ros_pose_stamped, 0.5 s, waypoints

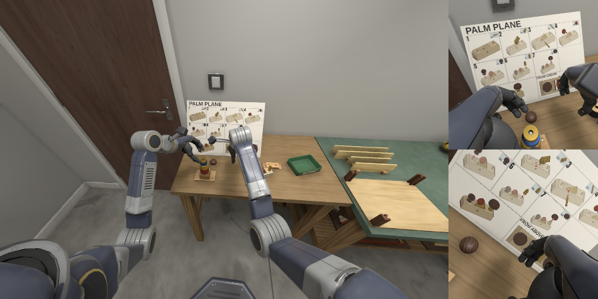R 630 20 100, -1 0 -100, 100 7 -1, 54, tips 15 12 124, 23 81 126, 6 81 125, -10 40 66, -21 39 59. L 561 166 165, 5 -53 -85, -100 -8 -1, 54, tips 15 -12 125, 24 -81 126, 6 -81 125, -10 -40 66, -21 -39 59. Base. Head 6 43. Camera 117 10 625, 72 8 -68, 11 -99 0
right_pose: {position: {x: 0.6302, y: 0.0200, z: 0.1004}, orientation: {x: -0.681, y: -0.733, z: 0.004, w: 0.001}}
right_gripper: {position: 0.0542}
right_thumb: {thumb_x: 0.0151, thumb_y: 0.0122, thumb_z: 0.1242}
right_index: {index_x: 0.0232, index_y: 0.0813, index_z: 0.1257}
right_middle: {middle_x: 0.0063, middle_y: 0.0815, middle_z: 0.1253}
right_ring: {ring_x: -0.0102, ring_y: 0.0399, ring_z: 0.0663}
right_little: {little_x: -0.0212, little_y: 0.0392, little_z: 0.0594}
left_pose: {position: {x: 0.5605, y: 0.1658, z: 0.1654}, orientation: {x: 0.705, y: -0.653, z: 0.204, w: 0.185}}
left_gripper: {position: 0.0542}
left_thumb: {thumb_x: 0.0152, thumb_y: -0.0119, thumb_z: 0.1246}
left_index: {index_x: 0.0239, index_y: -0.0813, index_z: 0.1257}
left_middle: {middle_x: 0.0063, middle_y: -0.0811, middle_z: 0.1254}
left_ring: {ring_x: -0.0098, ring_y: -0.0399, ring_z: 0.0658}
left_little: {little_x: -0.0213, little_y: -0.0387, little_z: 0.0594}
base: {forward: 0.0000, left: 0.0000, turn_left: 0.000}
head: {pan: 0.106, tilt: 0.751}

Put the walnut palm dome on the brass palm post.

right_pose: {position: {x: 0.6596, y: 0.1238, z: 0.0656}, orientation: {x: -0.600, y: -0.800, z: 0.002, w: 0.003}}
right_gripper: {position: 0.0541}
right_thumb: {thumb_x: 0.0153, thumb_y: 0.0125, thumb_z: 0.1242}
right_index: {index_x: 0.0234, index_y: 0.0811, index_z: 0.1258}
right_middle: {middle_x: 0.0060, middle_y: 0.0813, middle_z: 0.1253}
right_ring: {ring_x: -0.0103, ring_y: 0.0398, ring_z: 0.0663}
right_little: {little_x: -0.0215, little_y: 0.0392, little_z: 0.0588}
left_pose: {position: {x: 0.5608, y: 0.2006, z: 0.1595}, orientation: {x: 0.706, y: -0.653, z: 0.202, w: 0.185}}
left_gripper: {position: 0.0546}
left_thumb: {thumb_x: 0.0151, thumb_y: -0.0118, thumb_z: 0.1246}
left_index: {index_x: 0.0239, index_y: -0.0812, index_z: 0.1258}
left_middle: {middle_x: 0.0062, middle_y: -0.0817, middle_z: 0.1253}
left_little: {little_x: -0.0211, little_y: -0.0386, little_z: 0.0594}
base: {forward: 0.0001, left: -0.0002, turn_left: 0.000}
head: {pan: 0.104, tilt: 0.751}
